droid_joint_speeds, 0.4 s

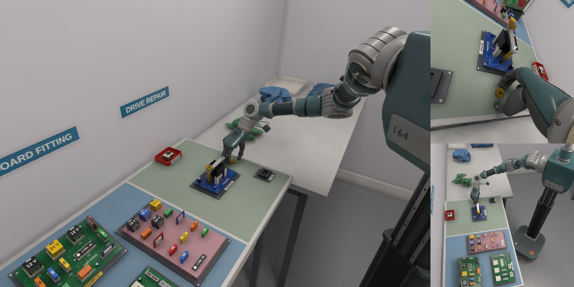R joints -34 42 38 69 93 -59 -80, 235 -579 17, 0 -1 -100, 95 33 -1, 38, tips 15 20 124, 24 74 126, 6 73 125, -10 40 66, -21 39 60. Torso joints 889. Base. Camera 542 304 681, -21 -82 -53, -97 24 1

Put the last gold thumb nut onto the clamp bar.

[0.01, 0.00, -0.01, -0.01, 0.00, 0.00, 0.00, 0.64, 0.000, 0.005, 0.000, -0.001, -0.011, -0.003, 0.000, -0.006, 0.000, 0.000, 0.000, 0.000, 0.000, 0.000, 0.000, 0.000, 0.000, 0.000, 0.000]
